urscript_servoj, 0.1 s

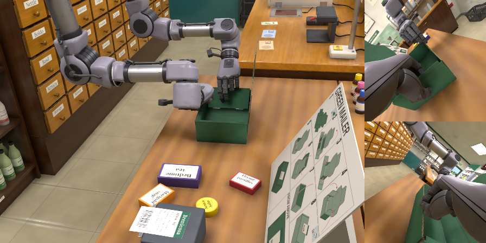R joints -2 -6 95 57 -92 -87, 361 -42 922, 0 42 -91, 0 91 42, 0, tips 15 49 118, 21 53 126, 5 48 123, -12 43 57, -28 39 52. L joints 7 -1 85 47 -87 -93, 424 122 886, 10 -18 -98, 2 98 -18, 18, tips 15 -31 123, 22 -65 125, 5 -64 124, -12 -43 59, -27 -39 54. Torso joints 641. Base. Camera 622 -1111 1504, -25 83 -49, 97 25 -6
servoj([-0.0263, -0.0972, 1.6580, 0.9881, -1.6023, -1.5192]) # right
rq_move(255) # right
set_thumb([0.015, 0.049, 0.118]) # right
set_index([0.021, 0.053, 0.126]) # right
set_middle([0.005, 0.048, 0.123]) # right
set_ring([-0.012, 0.043, 0.057]) # right
set_little([-0.028, 0.039, 0.052]) # right
servoj([0.1172, -0.0122, 1.4871, 0.8179, -1.5251, -1.6176]) # left
rq_move(206) # left
set_thumb([0.015, -0.031, 0.123]) # left
set_index([0.022, -0.065, 0.125]) # left
set_middle([0.005, -0.064, 0.124]) # left
set_ring([-0.012, -0.043, 0.059]) # left
set_little([-0.027, -0.039, 0.054]) # left
set_torso([0.641])
set_base([0.000, 0.000, 0.0000])

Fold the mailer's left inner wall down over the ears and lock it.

servoj([-0.0279, -0.0987, 1.6556, 0.9846, -1.6012, -1.5202]) # right
set_thumb([0.018, 0.070, 0.107]) # right
set_index([0.019, 0.035, 0.118]) # right
set_middle([0.005, 0.039, 0.117]) # right
set_ring([-0.012, 0.043, 0.056]) # right
set_little([-0.028, 0.041, 0.051]) # right
servoj([0.1406, 0.0795, 1.3845, 1.0781, -1.4964, -1.6822]) # left
rq_move(248) # left
set_thumb([0.017, -0.053, 0.115]) # left
set_index([0.021, -0.054, 0.121]) # left
set_middle([0.005, -0.053, 0.119]) # left
set_ring([-0.012, -0.042, 0.060]) # left
set_little([-0.027, -0.039, 0.053]) # left
set_base([0.000, 0.000, -0.0002])
